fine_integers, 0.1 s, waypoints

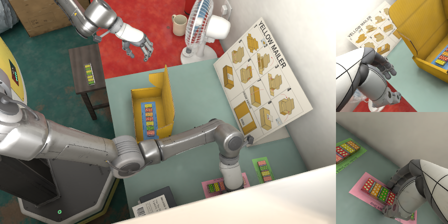R 629 -519 796, 0 0 -100, -24 -97 0, 40, tips 13 19 134, 25 79 136, 7 71 135, -11 71 131. L 533 74 922, 11 -9 -99, -78 61 -14, 40, tips 14 -23 134, 25 -79 135, 7 -79 135, -11 -79 131. Base. Camera 287 -607 1823, 24 40 -89, 89 -45 4
62929,-51901,79643,31140,-3856,-29,3991,1337,1902,13429,2512,7900,13566,685,7127,13528,-1117,7110,13115,53304,7364,92181,-13543,27584,-1970,3964,1405,-2295,13392,2528,-7878,13536,666,-7880,13521,-1136,-7946,13102,0,0,0

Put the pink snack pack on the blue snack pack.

62922,-51824,79463,31178,-3860,-25,3052,1438,2858,13328,2412,7449,13466,635,7109,13519,-1167,7239,13107,53319,7402,92159,-13545,27587,-1967,3964,1401,-2244,13401,2561,-7909,13552,668,-7966,13530,-1138,-8002,13100,-2,7,6
